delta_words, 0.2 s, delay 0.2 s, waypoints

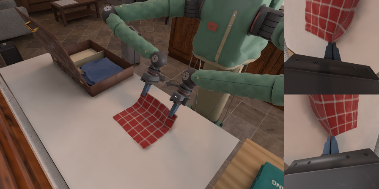R 23 660 740, -35 87 -35, -63 -49 -59, 2. L 160 661 586, -37 87 -33, 63 50 60, 2. Base. Camera 736, 1 67 74, 100 -1 0

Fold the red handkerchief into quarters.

R left 28 up 21 near 25 tipaway 8 tipright 9 close 2 L left 29 up 21 near 27 tipaway 8 tipright 9 close 1 B500500500
